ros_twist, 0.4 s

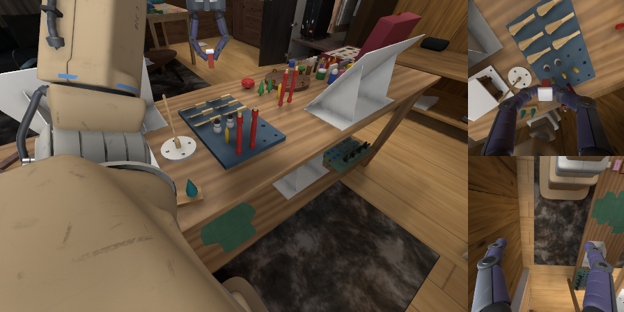R 367 -177 211, 0 0 -100, 0 100 0, 126, tips 0 -74 146, 0 74 147. L 357 571 275, 0 0 -100, 89 -45 0, 10, tips 0 13 145, 0 -13 146. Base. Head 55 45. Camera 87 69 443, 40 58 -71, 82 -57 0

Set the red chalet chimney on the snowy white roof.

right_twist: {linear: {x: -0.001, y: 0.000, z: 0.000}, angular: {x: 0.00, y: 0.00, z: 0.00}}
right_gripper: {position: 0.126}
right_thumb: {thumb_x: 0.000, thumb_y: 0.000, thumb_z: 0.000}
right_index: {index_x: 0.000, index_y: 0.000, index_z: 0.000}
left_twist: {linear: {x: -0.001, y: -0.001, z: 0.000}, angular: {x: 0.00, y: 0.00, z: 0.00}}
left_gripper: {position: 0.000}
left_thumb: {thumb_x: 0.000, thumb_y: 0.000, thumb_z: 0.000}
left_index: {index_x: 0.000, index_y: 0.000, index_z: 0.000}
cmd_vel: {linear: {x: -0.285, y: -0.019}, angular: {z: -0.002}}
head: {pan: 0.00, tilt: 0.00}
